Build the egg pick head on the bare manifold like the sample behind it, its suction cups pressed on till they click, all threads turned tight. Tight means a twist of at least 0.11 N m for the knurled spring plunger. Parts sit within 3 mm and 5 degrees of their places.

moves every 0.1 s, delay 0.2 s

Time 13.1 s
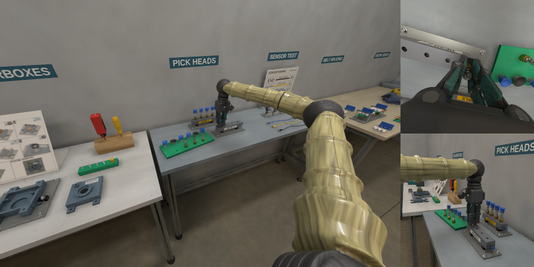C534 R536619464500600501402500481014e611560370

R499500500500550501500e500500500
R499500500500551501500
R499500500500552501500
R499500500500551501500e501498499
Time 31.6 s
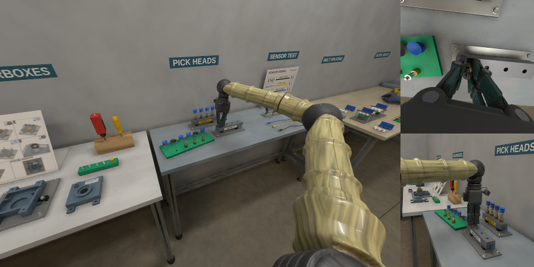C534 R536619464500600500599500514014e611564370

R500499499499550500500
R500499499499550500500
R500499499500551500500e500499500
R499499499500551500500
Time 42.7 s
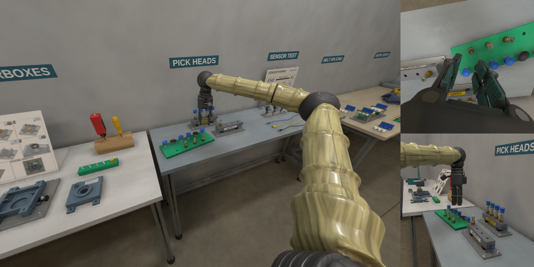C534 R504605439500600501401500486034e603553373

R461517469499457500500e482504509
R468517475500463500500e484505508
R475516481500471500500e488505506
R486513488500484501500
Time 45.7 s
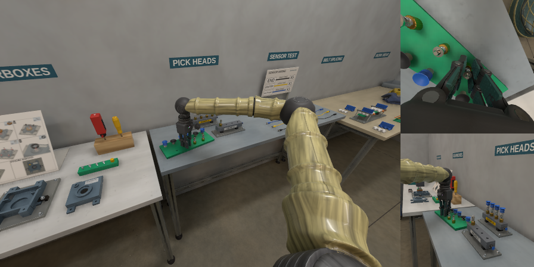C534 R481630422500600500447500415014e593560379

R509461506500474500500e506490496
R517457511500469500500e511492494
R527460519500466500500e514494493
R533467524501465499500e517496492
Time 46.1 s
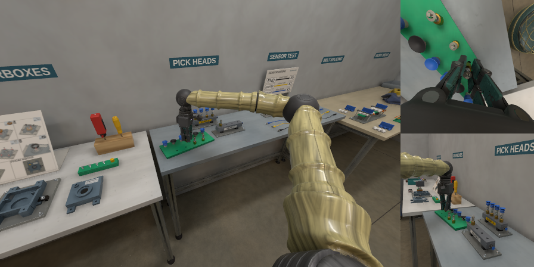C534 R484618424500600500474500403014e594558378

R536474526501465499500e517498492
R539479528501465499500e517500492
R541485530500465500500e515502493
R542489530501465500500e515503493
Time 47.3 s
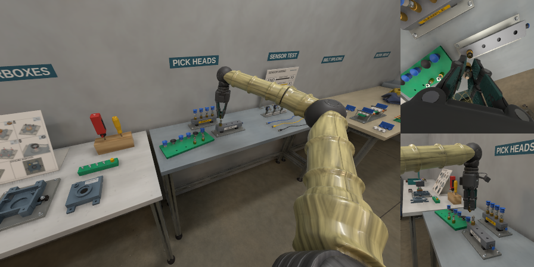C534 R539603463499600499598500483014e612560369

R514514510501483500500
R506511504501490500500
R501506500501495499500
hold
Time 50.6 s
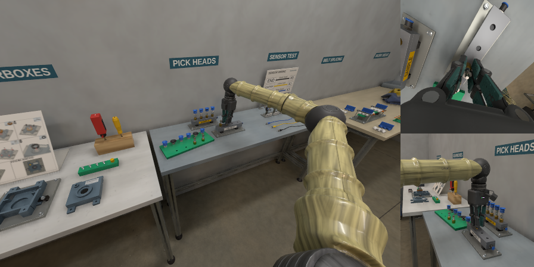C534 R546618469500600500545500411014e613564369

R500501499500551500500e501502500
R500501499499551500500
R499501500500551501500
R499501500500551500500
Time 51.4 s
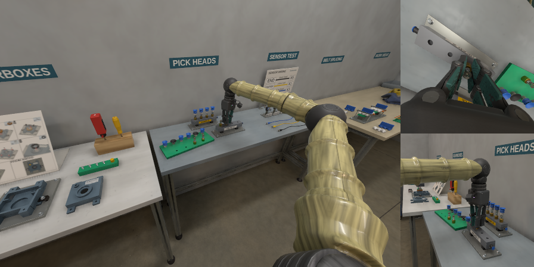C534 R547617468500600500418500443014e614563369

R499500500499552501500
R499500500499551501500e500501500
R500500499500550500500
R500500499500551501500
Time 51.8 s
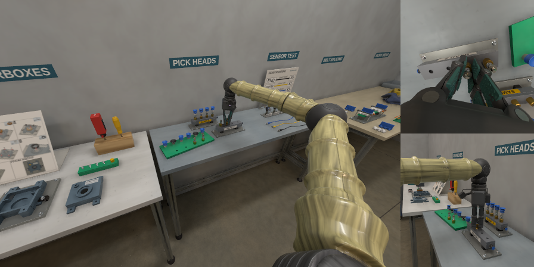C534 R546618468500600500404500527014e614563369

R500500499500551501500e500498500
R500500500499551500500
R499499500499551501500e500501500
R499499499500550501500
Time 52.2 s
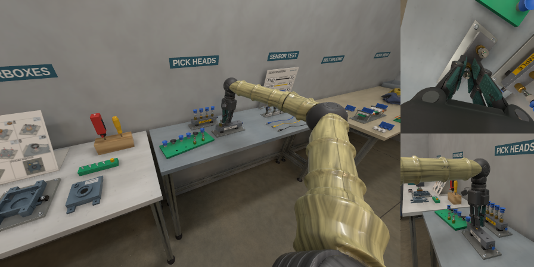C534 R546617468500600500450500587014e613561369

R500499499500550500500
R500499499500551500500e500500500
R499499499500541501500
R499499500500520501500
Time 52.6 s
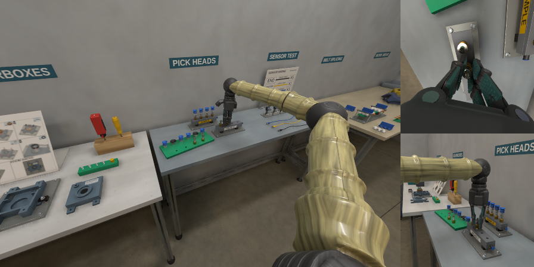C534 R546618468500600500515500599014e613561369

R500499499500505500500
hold
hold
R499499499500500500510
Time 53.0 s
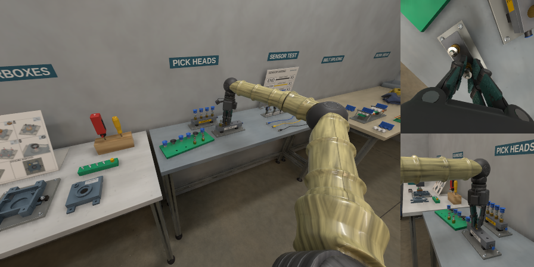C534 R547618468500600500541500591014e614561368

hold
hold
R500499500
R500499500500490500500
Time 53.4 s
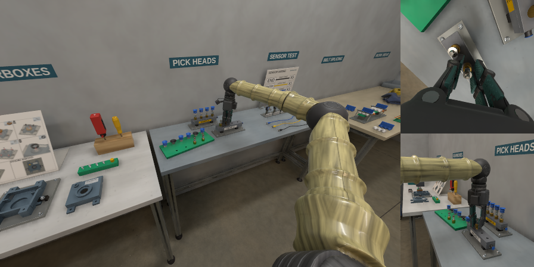C534 R546618468500600500542500591024e614561368

R499499499500470500500
R499498499501455499500e500503501
R499498499501450499500
R500499499500450500500
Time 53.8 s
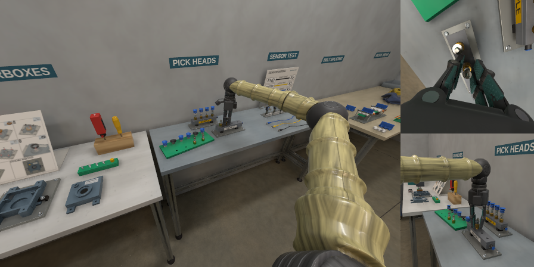C534 R546618468500600500513500599024e613561368

R500499499500449500500e500503501
R499499500500449500500
R499500500500449499500
R499499500501449500500e500501500
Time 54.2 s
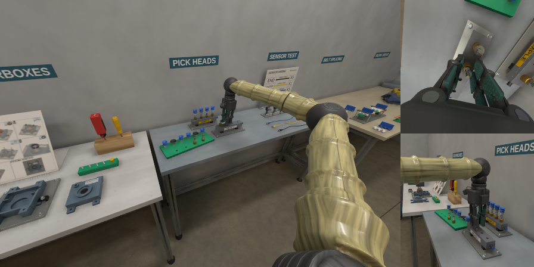C534 R547618468500600500433500574024e614563369

R499499499501449500500
R500499499501449500500e501502500
R499498499500449499500
R500500499500449499500e500502500
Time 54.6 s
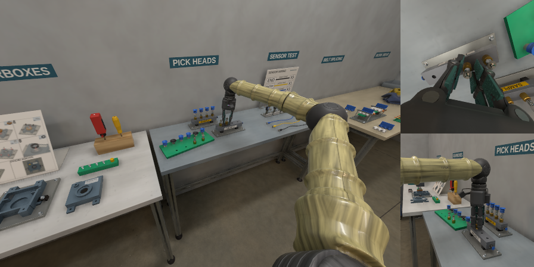C534 R546617468499600500400499507024e614562369

R499499499500449500500
R500499499500449500500e501505500
R499499500501449500500
R499500499501450500500
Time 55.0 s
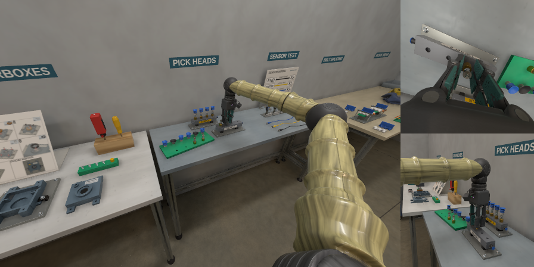C534 R546617468500600500418500443024e614563369

R499499499501449499500
R500499499500449499500e500503500
R499499499500448500500
R500500500500449500500
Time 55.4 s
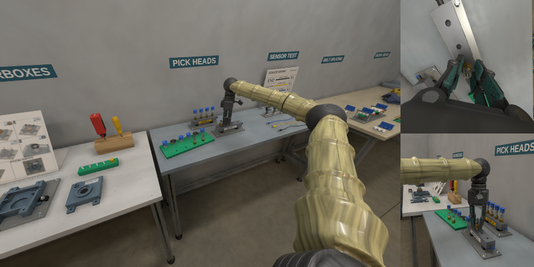C534 R546617468500600500481500402024e614563369

R500498500501449500500e500503501
R499498499501449500500
R499500499501449499500
R499500499500450499500e499500500
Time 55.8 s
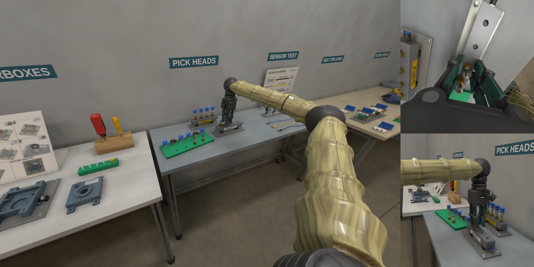C534 R547618468499600500563500423024e614565369

R499499499500450500500
R500499500500449500500e500502500
R500498499501450500476
R499499499501467500500
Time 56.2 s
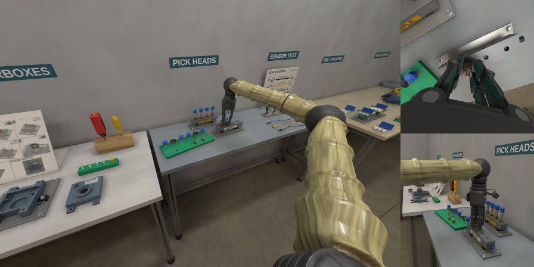C534 R547617468500600500599500488024e614565369

R499499499500487500500
hold
R499499500500501500500
R499499499500517500500e500504501
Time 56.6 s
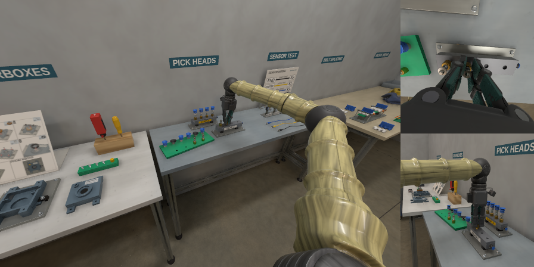C534 R546617468500600500598500518014e614565369

R499499499500538500500
R500499499500548500500
R499499499500551500500
R499499500499551500500e499502500
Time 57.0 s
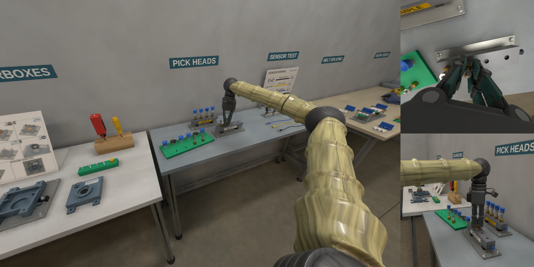C534 R546618468500600500596500472014e614565369

R500499500499550501500
R500499499500551501500
R500500499500551500500
R499500499500551500500e500500500
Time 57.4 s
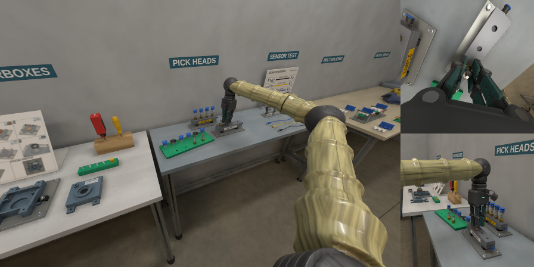C534 R546617468500600500550500413014e614564369

R499499499500551500500
R500499499499551500500e500501500
R500499499500550500500
R500499499500551500500
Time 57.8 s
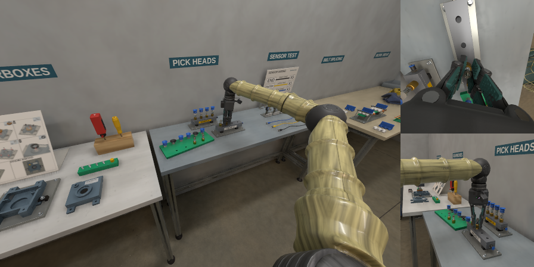C534 R546618468500600500474500403014e614564369

R500499499499551501500e499500501
R499499499499551501500
R499499499500551501500
R499499499500551500500e500498499
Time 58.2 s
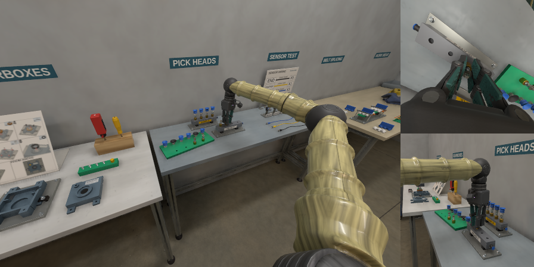C534 R546618468500600500414500448014e614564369

R500499499499551500500
R500499499499551501500e500500500
R500499499500551501500
R500499499500551501500e500500501
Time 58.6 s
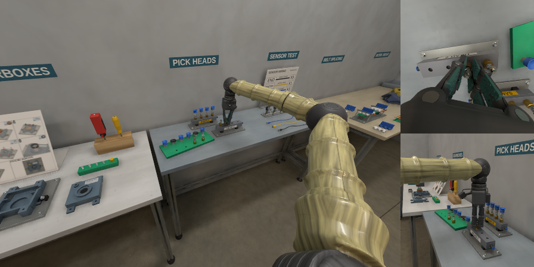C534 R547617468500600500401500514014e614562368

R499499499499551501500
R499499499500551501500e500499500
R499499499500550500500
R500499499500550501500e500500501
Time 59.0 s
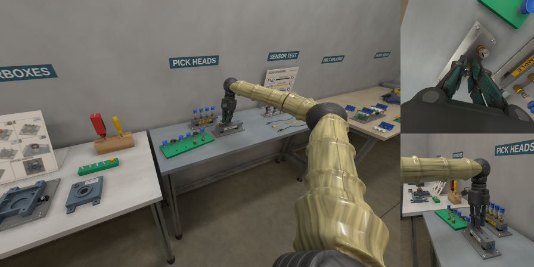C534 R546618468500600500439500579014e614562369

R500499499500550501500
R500499499500551501500e500500501
R500499499500545500510
R499499499500526500500
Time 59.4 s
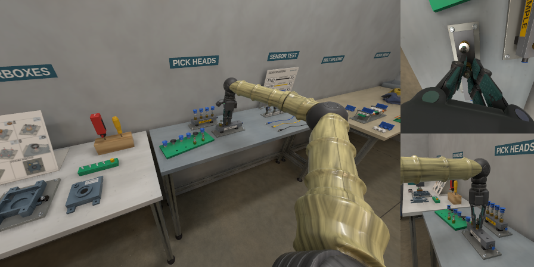C534 R546618468500600500510500599014e614562368

hold
R500499500500501501500
R500499500
hold
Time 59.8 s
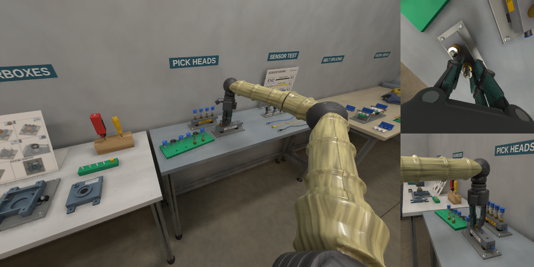C534 R546618468500600500542500591024e613561369

hold
R499499499
R499499499500499500500
R499499499500485500500
R499499499500464499500e500503500
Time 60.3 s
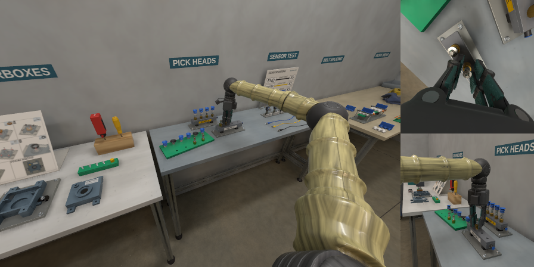C534 R546618468500600500541500591024e614561368

R500499499500452499500
R500500500500449500500
R500500500501449500500e501502500
R499499499501449500500
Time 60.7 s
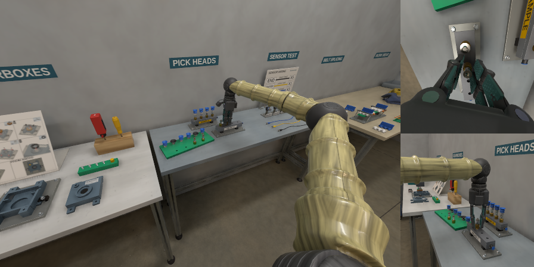C534 R547618468500600500479500598024e613562369

R499499499500449499500e499503501
R499499500500450499500
R499500499500449500500
R500499499501449500500e502501499
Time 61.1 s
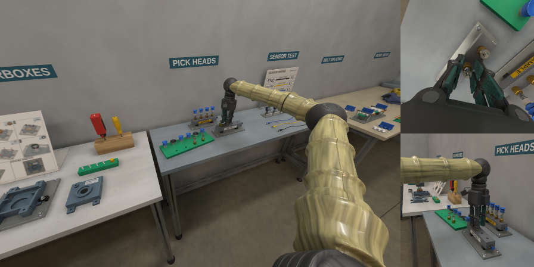C534 R546618468500600500417500556024e613563369

R500498499501449500500
R499499499500449500500e500502500
R499499500500449500500
R499499500501449499500e500502500
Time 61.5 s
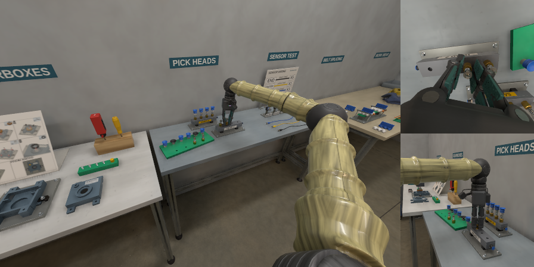C534 R547618468500600500400500491024e614563368

R499499499501450499500
R500500499500450500500e500504501
R500499499500450500500
R500500499500449500500
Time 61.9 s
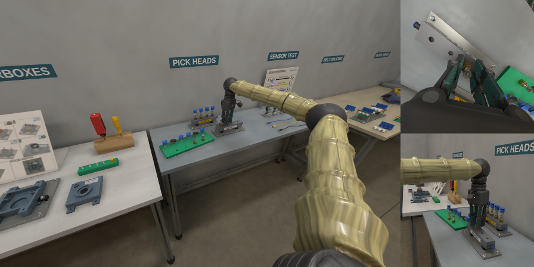C534 R546617468500600500442500418024e614564369

R499499499501449499500e500501500
R498499499501449499500
R499499499500449500500e500504501
R500499500500449500500
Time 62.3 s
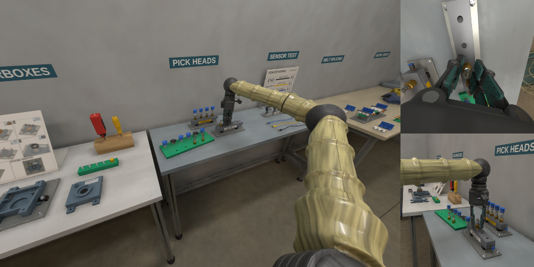C534 R546617468500600500506500400024e614564369

R500500500501449500500
R499499499501450500500e500503501
R499498499500449499500
R500500499500449499500
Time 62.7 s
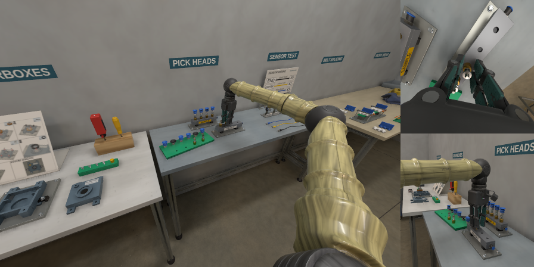C534 R546618468500600500574500433024e614565369

R499499500501449500500e500500500
R500499499501454500476
R500499499500473500500
hold
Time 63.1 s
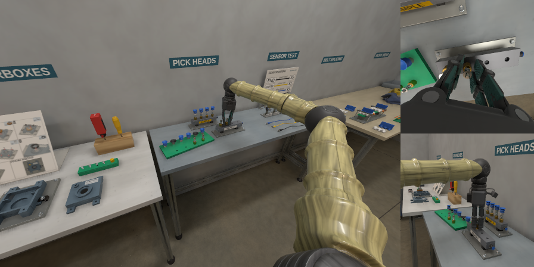C534 R547618468500600500599500511018e614565369

R499499499500499500500
R499499499500505500500
R499499499500523500500e501502499
R499499499500542500500
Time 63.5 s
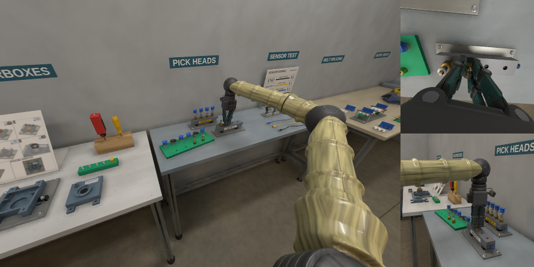C534 R546618468500600500598500517014e614565369

R500499499500550500500e500499500
R500499499500551500500
R500499499499551501500e500499500
R499499499500551501500
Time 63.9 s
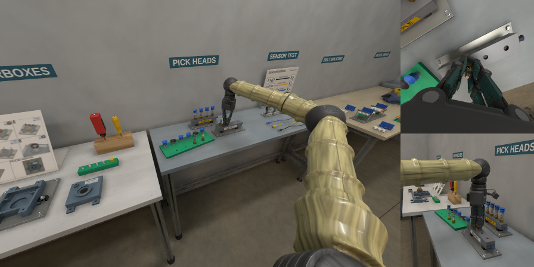C534 R547618468500600500586500449014e614564369

R499499499500551500500e500500500
R499499499499551500500
R500499499500551501500e501501500
R500499499500551501500
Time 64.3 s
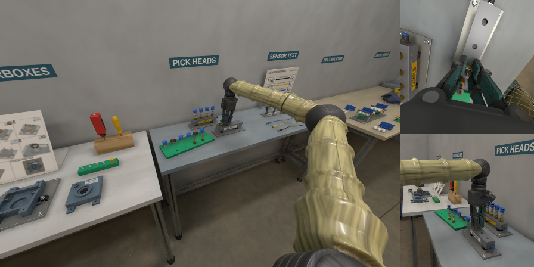C534 R546618468500600500535500406014e614564369

R500499499499551501500
R499499499499551500500e499499500
R499499499500551500500
R499499499500550501500e500502501
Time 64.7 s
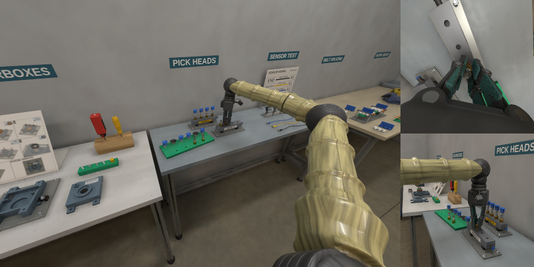C534 R547618468500600500451500413014e614564369

R500499499499551501500
R500499499499552501500
R500499499499551501500e500499500
R499499499499551500500
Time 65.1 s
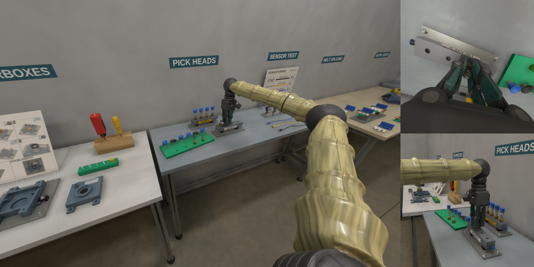C534 R547618468500600500407500462014e614564369

R499499499500551501500
R499499499500551501500e500499500
R500499499499551501500
R500499499499550501500e500500500
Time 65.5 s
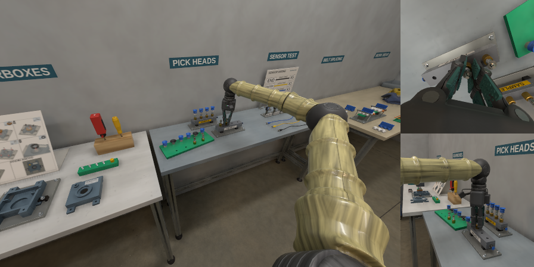C534 R546618468500600501407500538014e614562368

R500499499500551500500
R499499499500552500500e500499500
R499499499499551501500
R499499499500550501500e500501501
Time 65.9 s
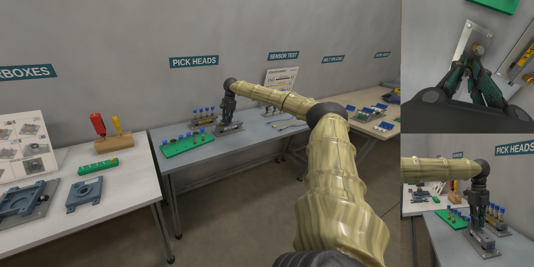C534 R546618468500600500469500595014e614562369

R500499499500551500500
R500499499500540500510
R500499499500519500500
hold
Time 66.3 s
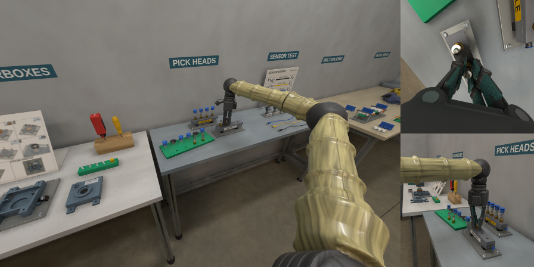C534 R547618468500600500538500593016e614561368

R499499500
R499499500500500500500
hold
hold
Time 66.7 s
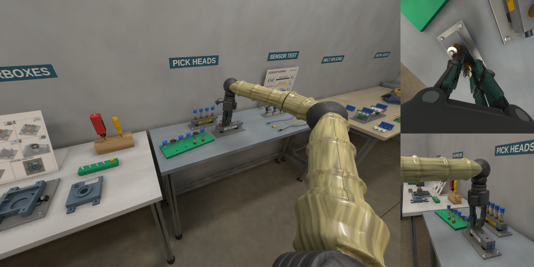C534 R546618468500600500541500591024e613561368

R499499499500478500500e501502499
R499499499500457500500
R500499499500450500500e501504500
R500498499501449500500
R500500499501449500500
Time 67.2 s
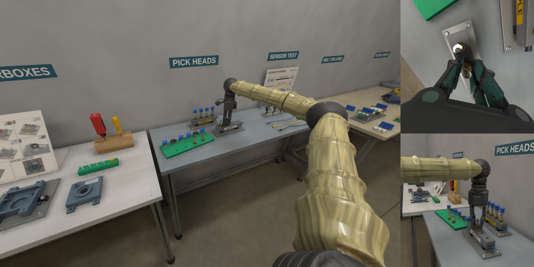C534 R546618468500600500502500600024e613562369

R499499500500449499500e499501500
R499499500500449499500
R499500499500450500500e500504501
R499499499501450500500
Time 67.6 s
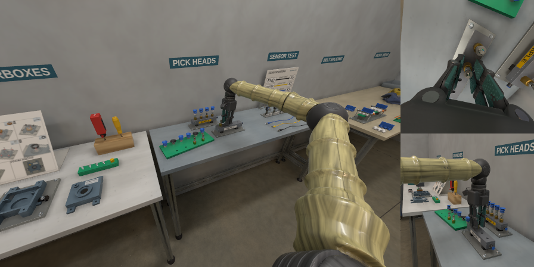C534 R547618468500600500438500579024e614562369

R500499499501449500500
R499499499500449499500e499503501
R499499500500449499500
R499500500500449500500
